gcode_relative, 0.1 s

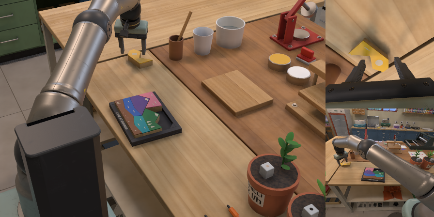R 640 -480 47, 15 -10 -98, 57 82 0, 67. Base. Camera -683 117 889, 70 -38 -61, -48 -88 0

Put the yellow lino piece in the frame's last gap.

G91 G1 X0.9 Y0.0 Z-4.0
